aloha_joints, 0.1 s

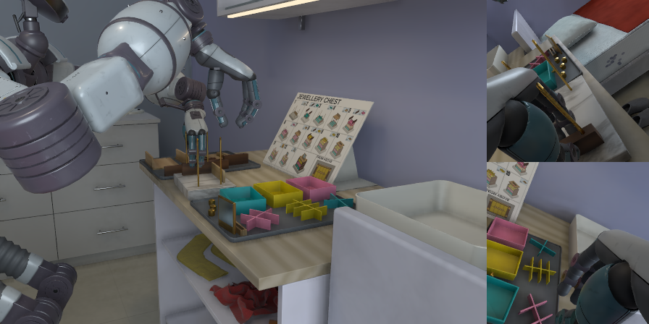R joints 111 60 -51 129 -114 97 -122, 653 -234 257, 0 0 -100, 100 0 0, 18, tips 21 39 153, 34 77 154, 9 77 154. L joints 117 67 -87 125 102 -50 -26, 580 145 72, 0 -8 -100, -21 98 -7, 9, tips 22 -44 153, 33 -74 155, 9 -74 154. Torso joints 289. Base. Camera 529 -1208 388, 15 96 -23, 99 -15 0
[2.044, 1.165, -1.520, 2.187, 1.781, -0.870, -0.451, 0.08, 0.022, -0.044, 0.153, 0.033, -0.074, 0.155, 0.009, -0.074, 0.154, 1.930, 1.050, -0.892, 2.245, -1.986, 1.701, -2.123, 0.15, 0.021, 0.039, 0.153, 0.034, 0.077, 0.154, 0.009, 0.077, 0.154, 0.289, 0.000, 0.000, 0.000]

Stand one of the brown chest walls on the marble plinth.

[2.046, 1.165, -1.518, 2.188, 1.782, -0.873, -0.449, 0.09, 0.021, -0.044, 0.153, 0.033, -0.074, 0.154, 0.009, -0.075, 0.154, 1.930, 1.050, -0.892, 2.246, -1.986, 1.701, -2.123, 0.15, 0.021, 0.038, 0.153, 0.034, 0.077, 0.154, 0.009, 0.077, 0.155, 0.289, 0.000, 0.000, 0.000]
